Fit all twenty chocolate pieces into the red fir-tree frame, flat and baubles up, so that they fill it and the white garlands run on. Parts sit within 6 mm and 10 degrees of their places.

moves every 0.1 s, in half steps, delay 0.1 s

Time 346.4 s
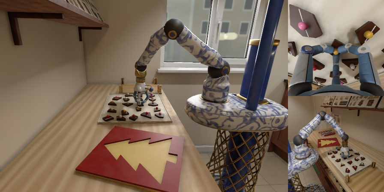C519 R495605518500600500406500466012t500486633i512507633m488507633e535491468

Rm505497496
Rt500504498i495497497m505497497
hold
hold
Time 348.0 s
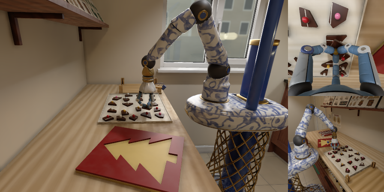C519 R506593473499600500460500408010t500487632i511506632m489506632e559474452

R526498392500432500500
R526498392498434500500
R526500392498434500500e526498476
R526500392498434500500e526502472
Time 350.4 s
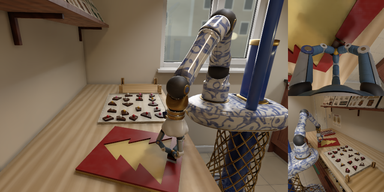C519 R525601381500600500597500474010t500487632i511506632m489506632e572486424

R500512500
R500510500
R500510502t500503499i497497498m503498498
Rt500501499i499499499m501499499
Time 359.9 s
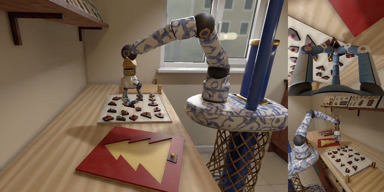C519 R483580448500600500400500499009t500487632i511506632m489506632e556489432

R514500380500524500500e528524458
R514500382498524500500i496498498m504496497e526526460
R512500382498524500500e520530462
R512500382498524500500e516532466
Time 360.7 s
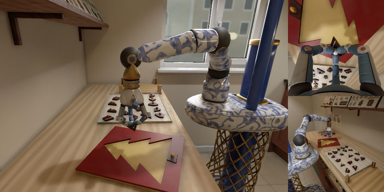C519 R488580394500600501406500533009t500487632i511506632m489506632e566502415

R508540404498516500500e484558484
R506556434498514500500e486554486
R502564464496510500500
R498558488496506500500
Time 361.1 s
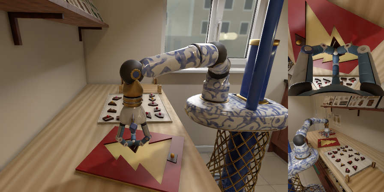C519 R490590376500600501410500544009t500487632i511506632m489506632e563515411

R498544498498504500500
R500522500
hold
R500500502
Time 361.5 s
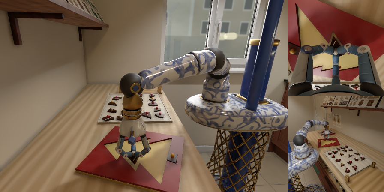C519 R490598375500600500411500546009t500487632i511506632m489506632e562520410

hold
R500500500
R502508500
R504518502500498500500
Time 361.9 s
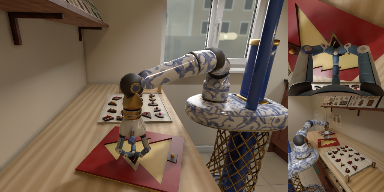C519 R490598375500600500411500546009t500487632i511506632m489506632e562520410

R504520502
R500516502
R500514502
R500514500
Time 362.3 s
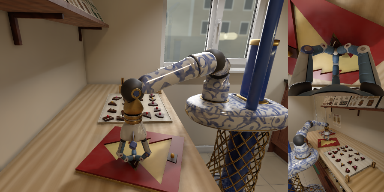C519 R490602375500600500411500545009t500487632i511506632m489506632e562521410

R500512498
R500508496
hold
R502502496i498498499m503498498
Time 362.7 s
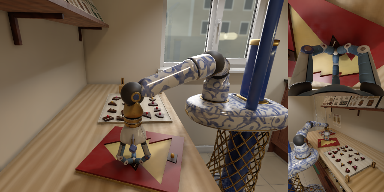C519 R490605375500600500411500545009t500487632i511506632m489506632e562523410

Rt500501500i499499500m501499500
Rt500499500i501500500m499500500
Rt500498500i501501500m499500500
Rt500498500i502501500m498501500
Rt500498500i502501500
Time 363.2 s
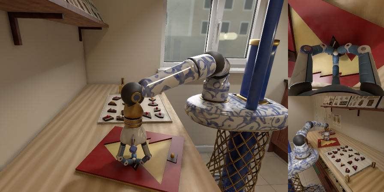C519 R491605374500600500411500545012t500485632i512506632m487507632e562523409

hold
hold
Ri502501500m499501500
Rt500499501
Ri501501500
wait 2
R500494500
R500490500t500503500i498499500m502499500
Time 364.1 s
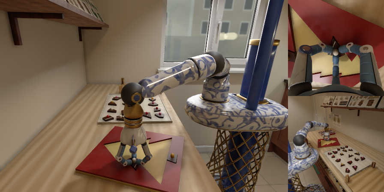C519 R491605374500600500411500545018t500483633i515508632m485508632e562523409

Rt500505500i496498500m504498500
R500498500t500505500i496498500m504498500
Rt500505500i496498500m504498500
Rt500499500i496498500m500501500
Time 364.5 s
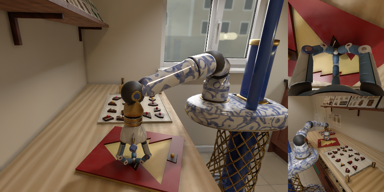C519 R491604374500600500411500545011t500487633i512507633m488507633e562522410

Rt500501499i499499499m502499499
Rt500503498i496498497m505497497
Ri497498497m505497497
Rt500503498
R500494500
R500488500
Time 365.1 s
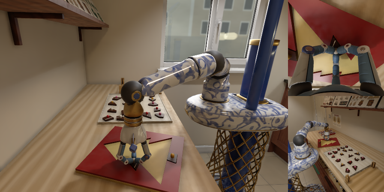C519 R491604374500600500411500545008t500488633i510506632m489506633e562522410

R500482500
R500480500
R500486500
hold
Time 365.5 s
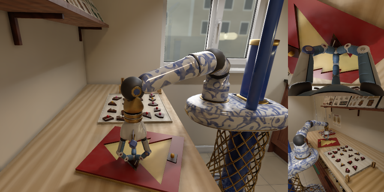C519 R491600374500600500411500545008t500488632i510506632m489506633e562521410

hold
hold
R500500506506502510500
R500502510512504520500e544504476
R502504506510502516500
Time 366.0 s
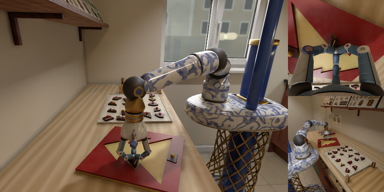C519 R490600375495600503411494546008t500488632i510506632m489506633e564520409

R500508502
R498512502
R500514500
R502512498
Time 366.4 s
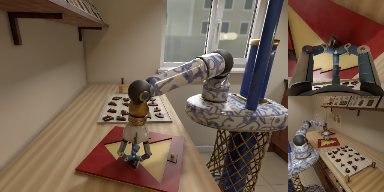C519 R490602375490599506412489546008t500488632i510506632m489506633e568522407

R500508496
R502504496
R502504496t500501499m502497498
R502504496t500501500i499499499m501499499
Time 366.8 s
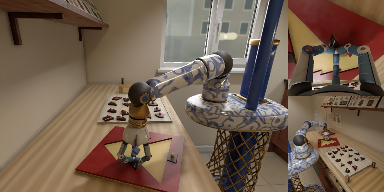C519 R490603375490599506412489546008t500489632i510506632m489507633e568523406

Rt500499500i501500500m499500500
Rt500498500i502501500
Rt500497500i502501500m498501500
Rt500497500i503501500m498501500
Rt500497500i503501500m497501500
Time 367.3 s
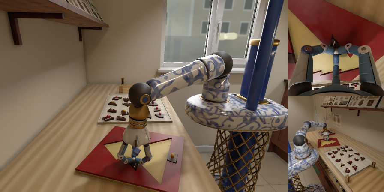C519 R490604375490599506412489546011t500487632i512507632m488508632e568523406

hold
hold
hold
R500474504t500499500i501501500
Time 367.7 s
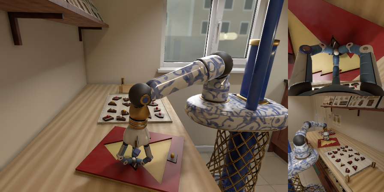C519 R491604374490599506412489546017t500484632i514508632m485509632e568523406

R502450514t500498501
R508450548498502498500i501501501
R512464586498506498500e534440506
R516482610500506498500e534444508
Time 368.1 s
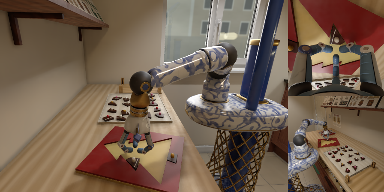C519 R492595382491599505413490547019t500482632i515509632m485509632e570516407

R518494618500506496500e524446514
R518498622500508496500e512450518
R518500624500508496500e504454522
R518500622498508496500e496458526
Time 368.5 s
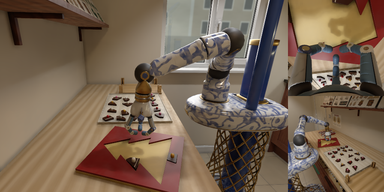C519 R496594408493600503415492552020t500482633i516509633m485509632e576503410

R516500622498510496500e488462528
R516498624500510496500e480466530
R516498622500508496500e476468534
R518500622500508496500e470472536
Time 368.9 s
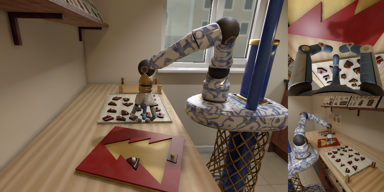C519 R500593435496600501419496558020t500482633i516509633m485509632e573494417

R516500622500508496500e464476538
R516500618500508496500e460480540
R516500612500508496500e460486542
R514502600500506498500e462490538
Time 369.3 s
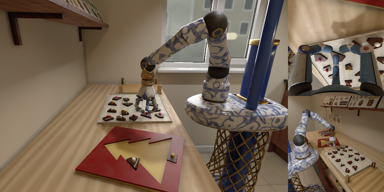C519 R504594461499600500422499563020t500482633i516509633m485509632e566488426

R512504580500504498500e466496532
R508514552
R502522526
R500516510
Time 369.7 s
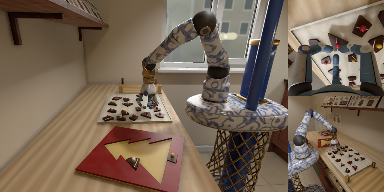C519 R506596476500600500424500565020t500482633i515509633m485509632e558486433

hold
hold
hold
R494514500
R490526500
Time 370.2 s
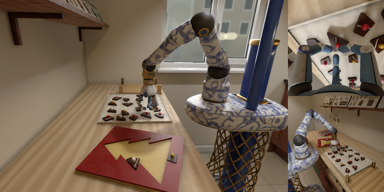C519 R506597477500600500424500565020t500482633i516509633m485509632e557487434

R492530500
R498526500
R502518500
R500508500
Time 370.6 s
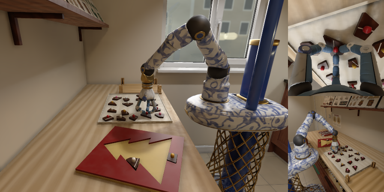C519 R504603477500600500424500564020t500482633i516509633m485509632e553491434

R500502500
hold
Rt500503500i497498500m502499500
R500500500t500505500i495497500m504498500
Rt500505500
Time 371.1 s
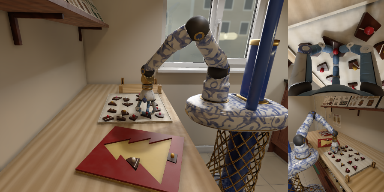C519 R504605477500600500424500565019t500483633i515509633m485509632e552491434

Rt500505500i495497499m504498500
Rt500499500i499500499m504497500
Rt500501499i497498498m502498499
Rt500503497i494497496m504497496
Rt500503498i496497497m503499497
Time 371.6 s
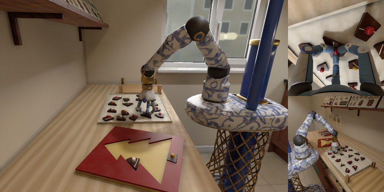C519 R504605477500600500424500565011t500486633i512507633m489506633e552491434

hold
Ri497498498
hold
hold
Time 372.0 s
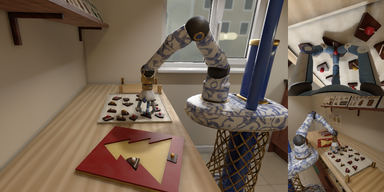C519 R504605477500600500424500565010t500487632i511506633m489507632e552491434

R500476498
R502452488500502500500e530480492
R504448456500504500500e548482476
R504458422500506500500t500503498i496498497m503498497e558488464
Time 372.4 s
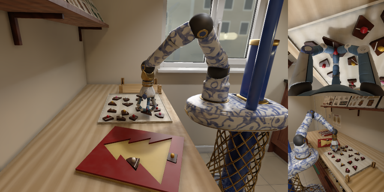C519 R505598475500600500424500565010t500487632i511506633m489507632e555489433

R504476398500508500500i495497497m504498497e558498456
R506490386500510500500m504497497e556510454
R508498382500510498500e552518456
R506500382500510500500e548520460
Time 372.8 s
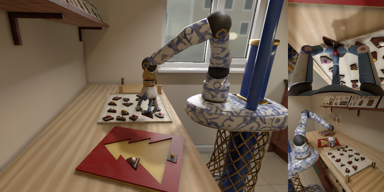C519 R506593451500600500429500570009t500487632i511506632m489506632e568488424

R506500384500512500500e544522462
R508500384498512500500e538526466
R506500382498512500500e534528468
R506500382498512500500e528530472
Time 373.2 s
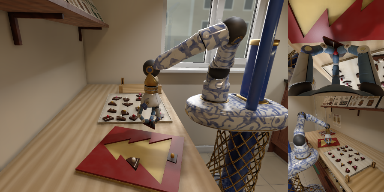C519 R507593425500600501435499576009t500487632i511506632m489506632e579494415

R506500382498512500500e522532474
R506500382498512500500e516536476
R504500382498512500500e508538478
R504500382498512500500e502540480
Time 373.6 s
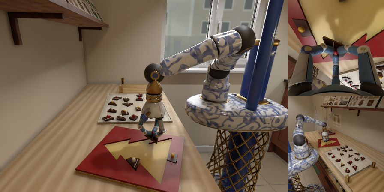C519 R508593398500600501442499582009t500487632i511506632m489506632e584502409

R504500388498510500500e494540484
R504500394498508500500e488540488
R502500406498506500500
R500504424498506500500
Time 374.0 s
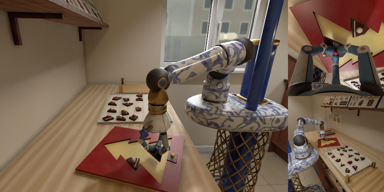C519 R510594374500600501448499586009t500487632i511506632m489506632e583511405

R498512452
R498520476
R498514492
hold
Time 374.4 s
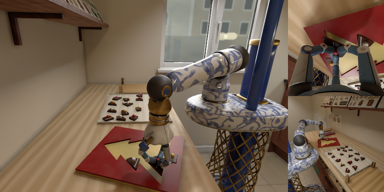C519 R510597364501600501450499587009t500487632i511506632m489506632e579518404

R498498502498500502500
hold
hold
R498510500498500502500
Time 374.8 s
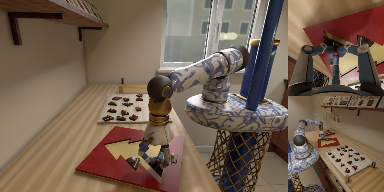C519 R510597364500600500450500587009t500487632i511506632m489506632e580517404

R498518500498498502500
R498518500
R500516500
R500516500
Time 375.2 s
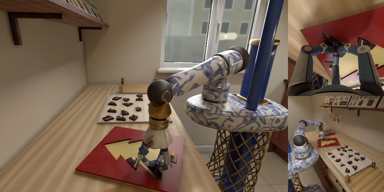C519 R509601364499600499449500586009t500487632i511506632m489506632e580519403

R500514500
R500512498
R500508498
R500504498
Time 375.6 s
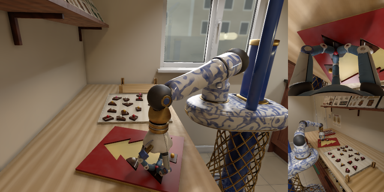C519 R510604364499600499449500586009t500487632i511506632m489506632e579520403

R502500496i497497497m503499498
Rt500501499i499499499m501500499
Rt500499500i501500500m499500500
Rt500498500i501501500m499500500
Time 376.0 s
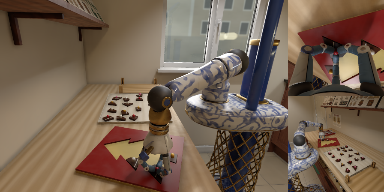C519 R510604363499600499449500586010t500486632i511506633m488506632e579521403

Rt500498500i501501500m498501500
Rt500498500i502501500
hold
Ri502501500
Rm499501500
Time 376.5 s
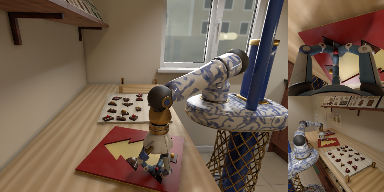C519 R510604363499600499449500586016t500483632i514508633m486507632e579521403

Ri501501500
Rm499501501
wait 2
R496474502500498500500t500499500i501501500m499501500
R488450506500492500500e498480506
R460450524500476500500e474484512
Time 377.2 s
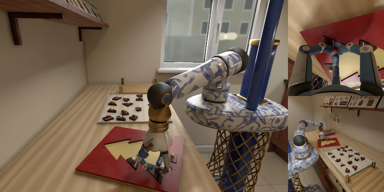C519 R509600363499600499448500585019t500483632i515509633m485509633e579520403

R432464540500464498500
R422482546500464498500
R430496542500468500500
R452510528500478500500
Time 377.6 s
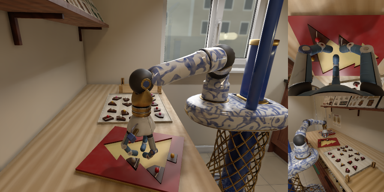C519 R495594372500600499429500570020t500482632i515509633m484509633e569517407

R474520516502490500500
R490516506
hold
hold
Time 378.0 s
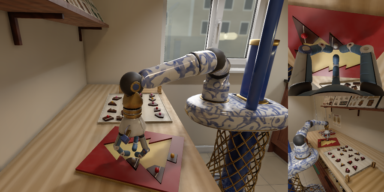C519 R490597375500600501424500565020t500482632i515509633m484509633e562520410

hold
R502514502
R504528504
R502530502
R500524500
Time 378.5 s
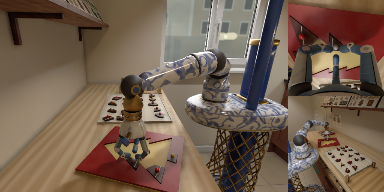C519 R490600375500600500424500565020t500482632i515509633m484509633e563521409

R500518500
R500510500
hold
hold
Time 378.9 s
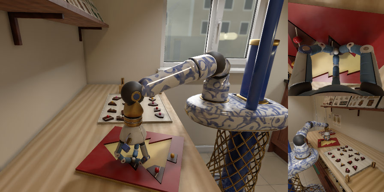C519 R490604375500600500424500565020t500482632i515509633m484509633e562523409

Rt500503500i497498500m502499500
Rt500505500i495497500m504497500
hold
Rt500504500i495497500m504497500
Rt500499500i499499499m501500500
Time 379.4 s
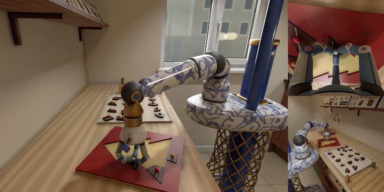C519 R490604375500600500424500565012t500486633i512507633m487507633e562523409

Rt500501499i497498497m503499498
Rt500503497i494496495m506497495
Ri494497496
Ri495497497m505498497
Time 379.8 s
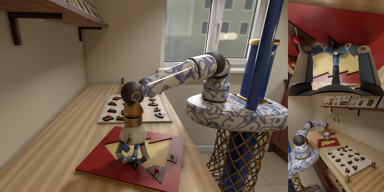C519 R490604375500600500424500565010t500487632i511506632m488506632e562523409

hold
hold
R500500500
R500500498
